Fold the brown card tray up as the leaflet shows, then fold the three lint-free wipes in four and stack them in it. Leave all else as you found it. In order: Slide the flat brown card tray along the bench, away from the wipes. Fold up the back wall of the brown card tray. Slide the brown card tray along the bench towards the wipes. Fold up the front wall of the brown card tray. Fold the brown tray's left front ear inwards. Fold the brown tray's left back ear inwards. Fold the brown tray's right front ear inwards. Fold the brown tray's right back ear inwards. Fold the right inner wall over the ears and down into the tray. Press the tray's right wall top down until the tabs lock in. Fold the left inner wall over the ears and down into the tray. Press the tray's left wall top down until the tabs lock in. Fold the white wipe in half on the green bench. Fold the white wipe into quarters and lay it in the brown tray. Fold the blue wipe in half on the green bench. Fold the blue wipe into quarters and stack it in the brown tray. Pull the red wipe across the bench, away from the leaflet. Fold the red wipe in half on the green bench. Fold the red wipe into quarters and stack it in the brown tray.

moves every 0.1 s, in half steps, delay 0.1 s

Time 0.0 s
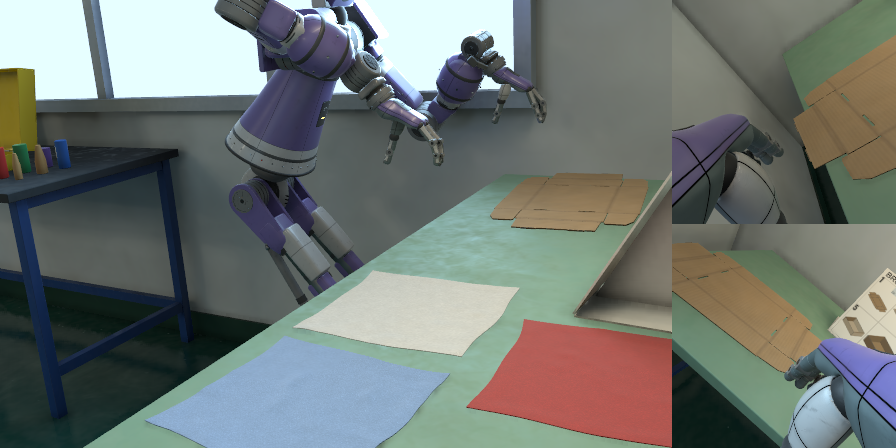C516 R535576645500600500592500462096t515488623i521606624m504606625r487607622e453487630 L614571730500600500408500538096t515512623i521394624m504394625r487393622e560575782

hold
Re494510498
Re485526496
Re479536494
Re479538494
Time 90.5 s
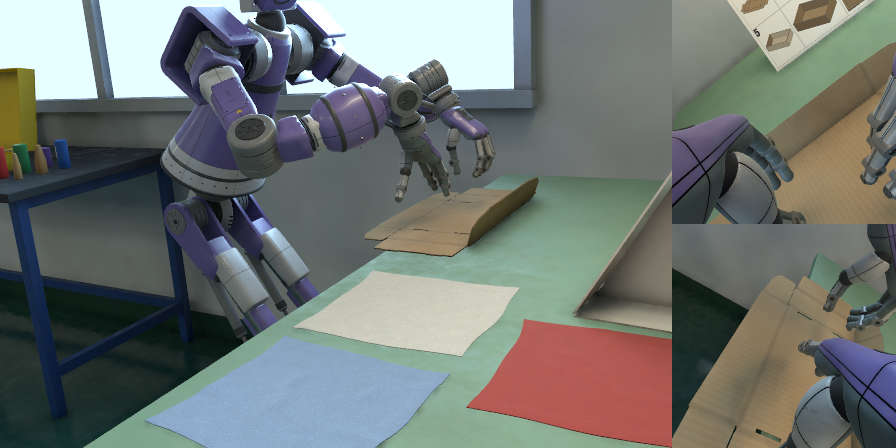C516 R532589613484597483562523575096t515494624i525640601m504651604r488629610e456553588 L563585646496600503419495559031t515477625i522430625m504430625r488430622e543562728

R516504488501498498500 L445530541497500497500
R516504488501496498500 L445530539497500497500
R515504490500496500500 L444526536497502495500
R515506492500496500500 L442524536e478516540
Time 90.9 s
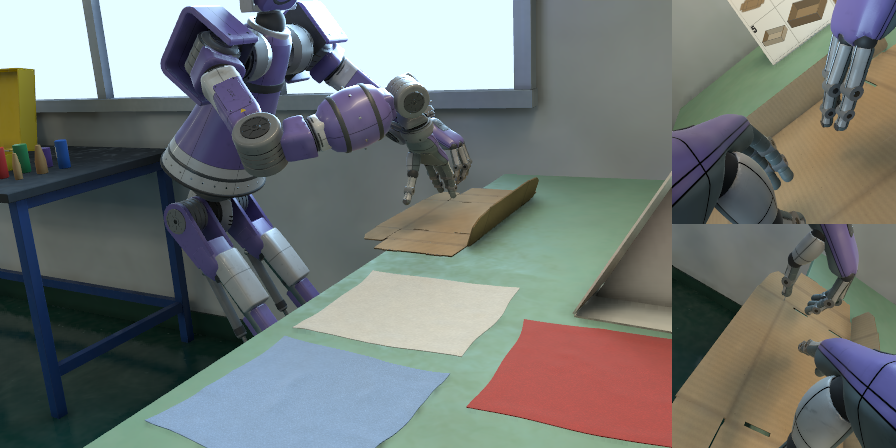C516 R535590610485597482561523576096t515494624i525640601m504651604r488629610e459553589 L552591654500600500419500559031t515477625i522430625m504430625r488430622e538568739

R513506491 L440522535499500498500e478514540
R510506493501498498500 L438520535497500495500
R508506494501496498500 L437520532497500495500e462526533
R505506497 L439522531497500495500
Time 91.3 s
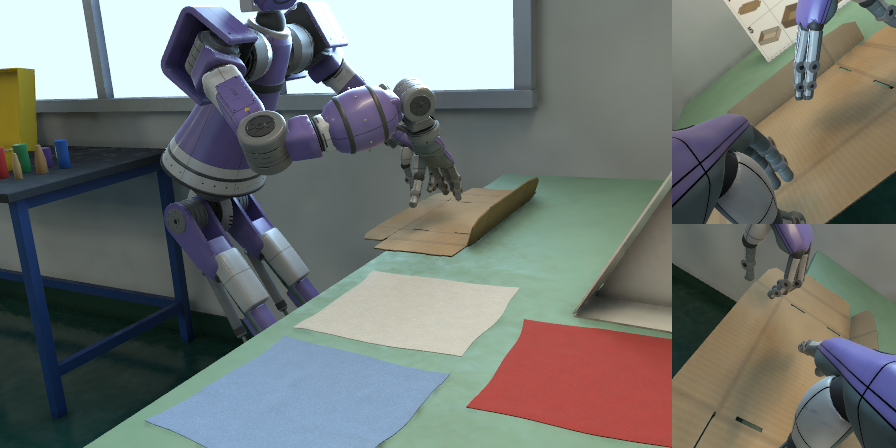C516 R538591609486597483559522577096t515494624i525640601m504651604r488629610e461552590 L539596661504600498420504560031t515477625i522430625m504430625r488430622e532572747

R503506497498498499500 L440522529497500497500
R502508499498498499500 L440524529497500497500
R500510500 L440528527497500495500
R500514500 L443532524
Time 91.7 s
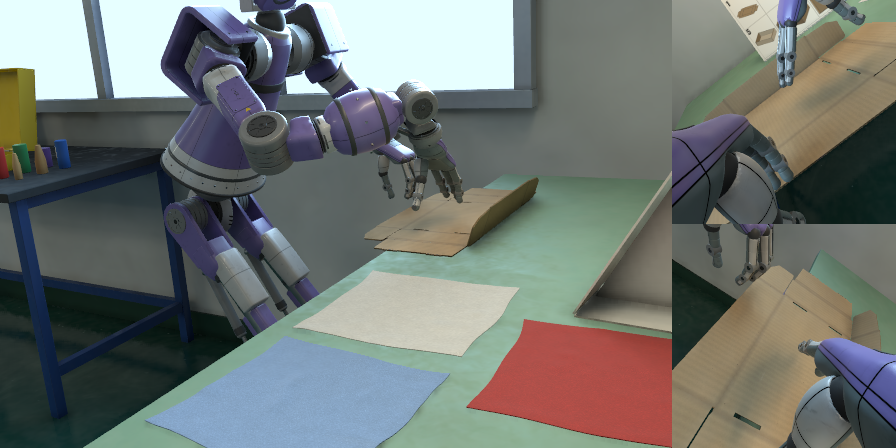C516 R539593608487597482558523578096t515494624i525640601m504651604r488629610e462553590 L527600667507600495420508559031t515477625i522430625m504430625r488430622e524577754

R500516500 L445534518499500498500
R500518500 L444540515e468514518
R500518500 L447542512499500498500
R500518500 L452544509499500498500
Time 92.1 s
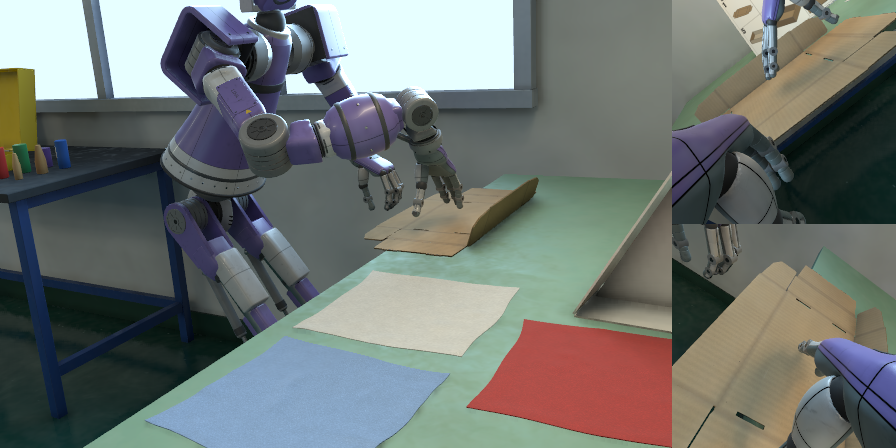C516 R538596608487597482558523578096t515494624i525640601m504651604r488629610e461554591 L516608671509599494420511559031t515477625i522430625m504430625r488430622e516580758

R500516500 L455542506
R498514499 L462538504
R500510500 L473528501498500499500
R500506500 L485516500
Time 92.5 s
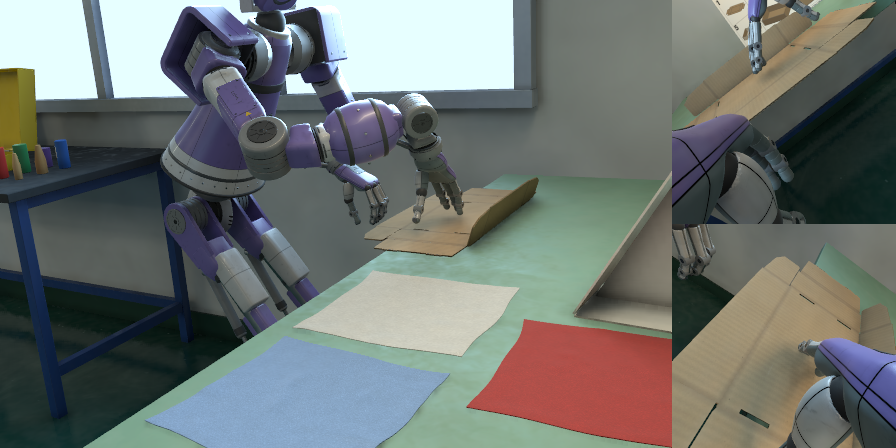C516 R538599608487597482558523578096t515494624i525640601m504651604r488629610e461555591 L507616672510599493420512559031t515477625i522430625m504430625r488430622e510582761

hold
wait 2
Lt504498500i500495500m500499500
Lt527486498i501477500m499487503r500495501
Lt547466486i502454493m499459502r499483502
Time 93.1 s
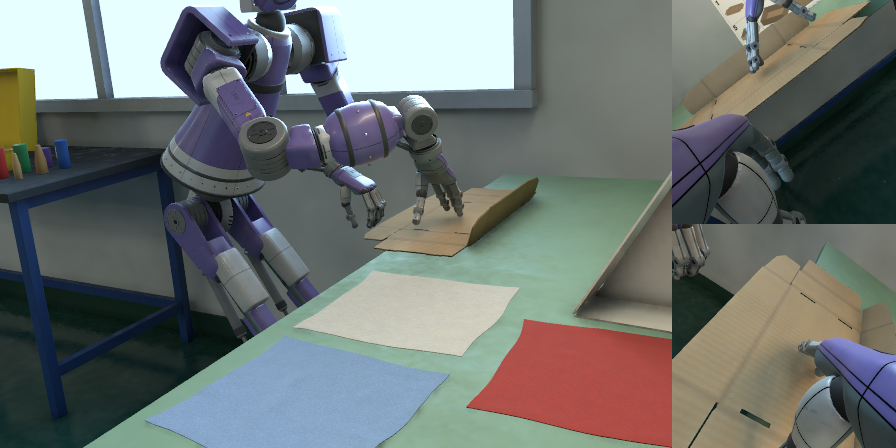C516 R538600608487597482558523578096t515494624i525640601m504651604r488629610e461556592 L506617672510599492420513559032t516476625i522429625m504430625r488430622e508583761

Lt546448469i504439476m500441492r497452495
Lt520440457i504456476m501436475r496439481
Lt494452462i502477482r496450476
Lt487472478i501492492r498474481
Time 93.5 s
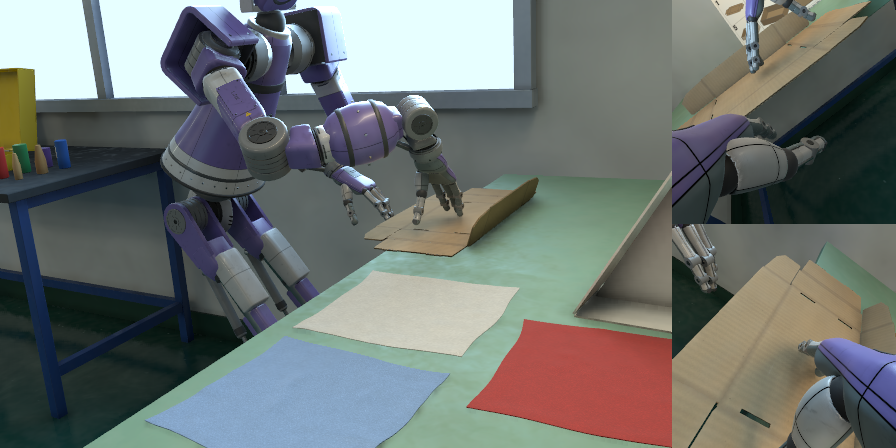C516 R538600608487597482558523578096t515494624i525640601m504651604r488629610e461555592 L506617672510599492420513559043t572425596i525367607m504367619r485382618e508583761

Lt490489492i501494494m500494493
Lt494497499m500497497r500496496
R500504500 Lt496498500
R500510500 Lt498499500
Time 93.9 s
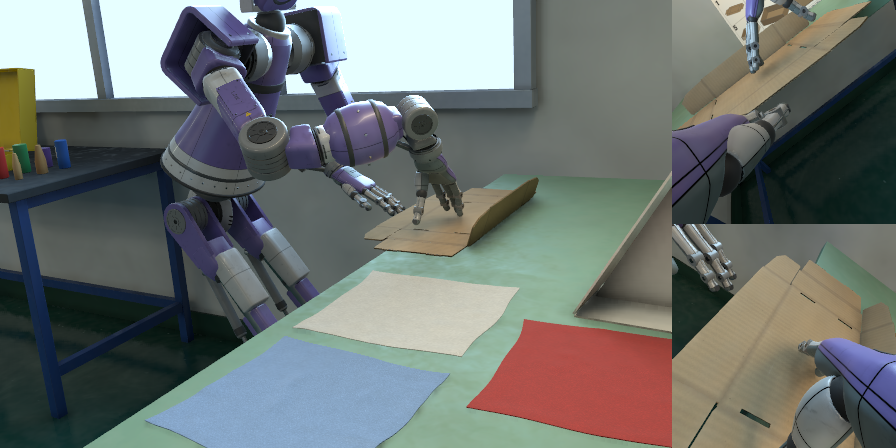C516 R538600608487597482558523578096t515494624i525640601m504651604r488629610e461555592 L506617672510599492420513559030t557397574i527357597m504347602r483356599e508583761

R500514500
R500514500
R500514500 Lt501500500
R500516500
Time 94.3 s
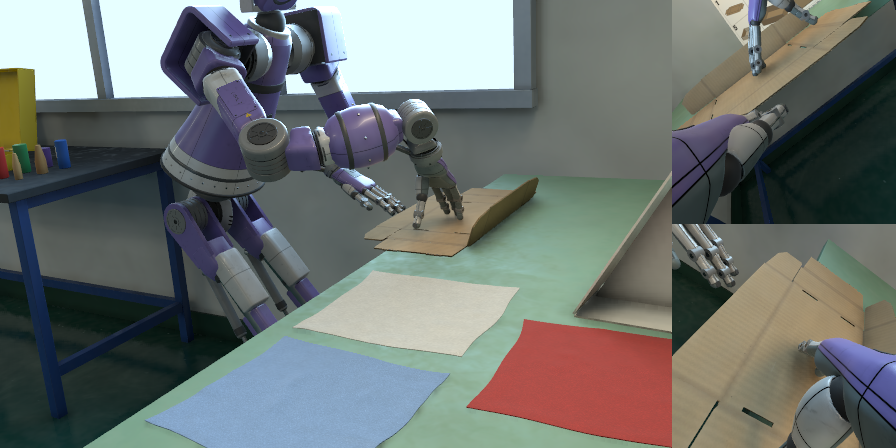C516 R538602608487597482558523578096t515494624i525640601m504651604r488629610e461556592 L506617672510599492420512559030t556396574i527356597m504347602r483355598e508583761

R500518500m500499501 Lt499500500
Lt497499500
R498516499m500498502 Lt496499500
Lt499500500
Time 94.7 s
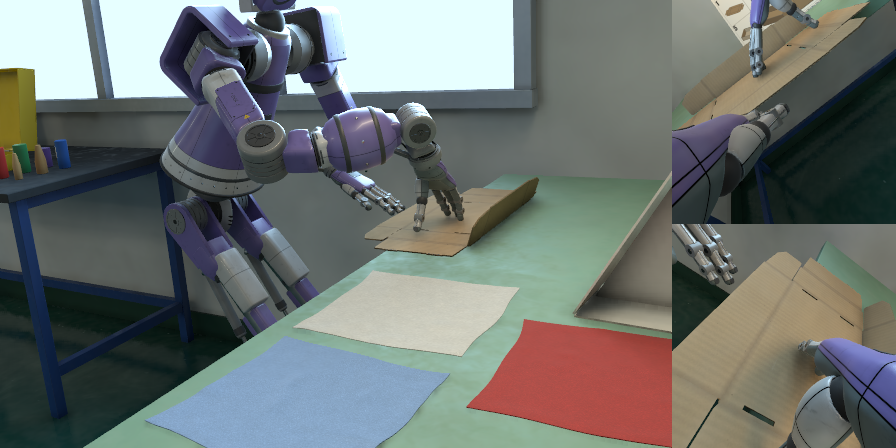C516 R539603608489598483558520579096t515494624i525640601m505651604r489630609e460557592 L506617672510599492420513559030t556396574i527356597m504347602r483355598e508583761

R498516501m499497502
Rm498497503
R498516501 Lt501500500
R498518499m498498503
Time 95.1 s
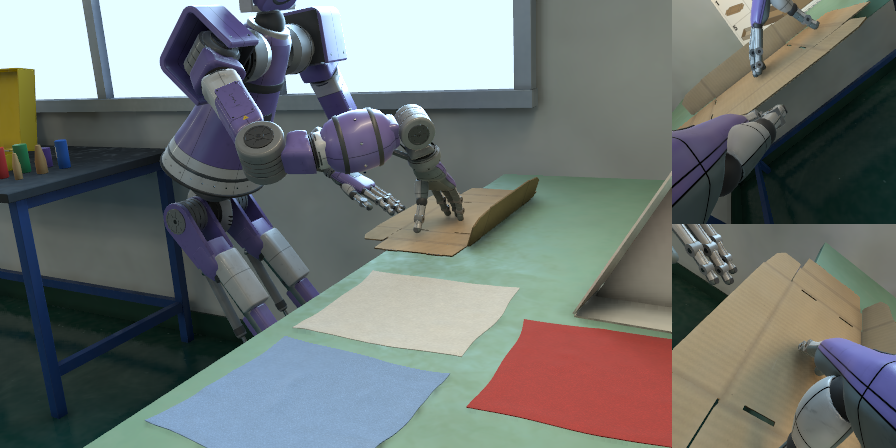C516 R539604608490598484559519579096t515494624i525640601m504650604r489630609e459557592 L506617672510599492420513559030t555396574i527356597m504347602r483355598e508583761

hold
hold
R499516502m498498502
hold
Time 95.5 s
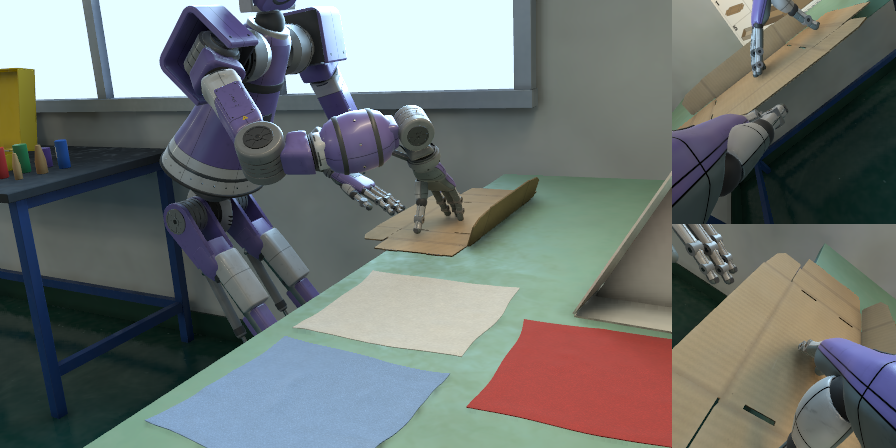C516 R539604608491598484559518579096t515494624i525640601m504651605r489630609e459558592 L506617672510599492420513559030t555396574i527356597m504347602r483355598e508583761

hold
R498516499m499498502
R498518499m500498501 L503502497
Rm500499500 L504506495
R498518501m500498501 L505508491
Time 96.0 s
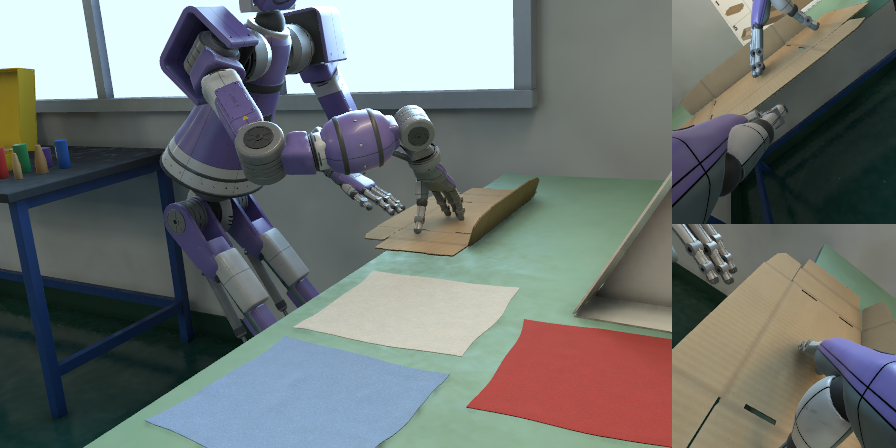C516 R539604608491598484559518579096t515494624i525640601m504651604r489631609e459558592 L506617672510599492420513559030t555396574i527356597m504347602r483355598e508583761

Rm500498502 L507510490
Rm500497504 L510508486
R498518501495500511500m500496506 L512506487502500501500
L513502485
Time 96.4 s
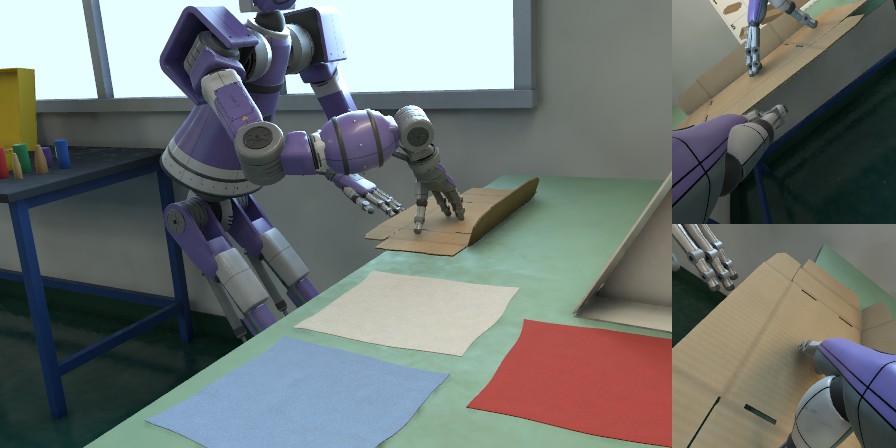C516 R539604608491598484559518579096t515494624i525640601m504651604r489631608e459558592 L507619670510599493420513559030t555396574i527356597m504347602r483355598e508583759

Rm500495506 L515500485e512500487
Rm500496504 L517500484e514498487
Rm500502498 L516500486
Rm500504494 L510498488
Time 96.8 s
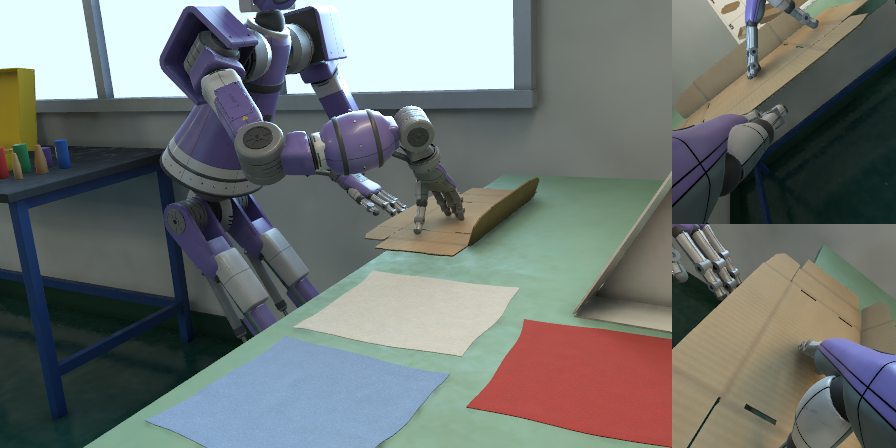C516 R539604608491598485559517579096t515494624i525640601m504651605r489631609e459558592 L509619667510599493420512559030t555396574i527356597m504347602r483355598e510583756

Rm500504494 L507494491
R498518501m500504494 L502488494
L501482496
Rm500505494 L501480496m500499498
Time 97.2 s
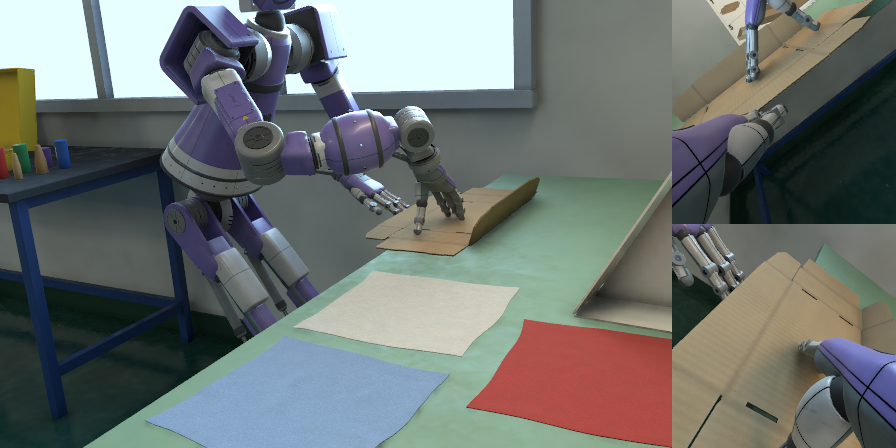C516 R539604608491598485559518579096t515494624i525640601m504653602r489633607e459558592 L511618665510599493420512559029t555396574i527356597m504348603r483355598e511584755

Rm500505494 L502480499
Rm500504494 L502480499m501497496
Rm500499502 L503480497
R498518501 L505480497r500500499
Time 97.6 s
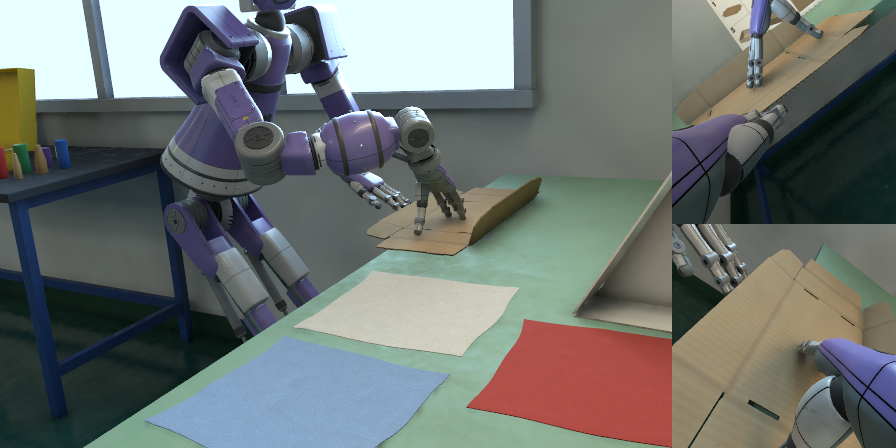C516 R539605608491598484559518579096t515494624i525640601m504658597r488634606e459558592 L510614665509599494420511559028t555396574i527356597m504350605r483356598e511584753

Rm500498503 L505480495
Rm500497504 L508480494m501495494r500498498
R496518501 L508480492m501494493r500498498
Rm500499501 L510480493m502493493r500498497
